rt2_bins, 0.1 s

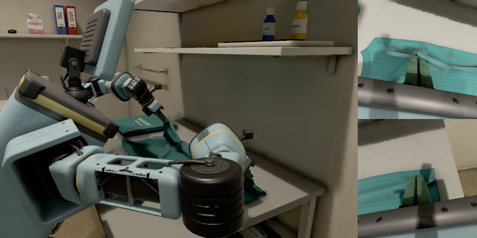R 603 -291 847, 69 1 -72, 1 -100 0, 3. L 554 188 921, 64 -1 -77, -1 -100 0, 3. Base. Camera 55 -799 1236, 48 83 -27, 86 -50 0

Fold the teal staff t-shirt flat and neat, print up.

0 125 128 126 128 126 128 247 121 128 122 128 130 128 247 128 128 128
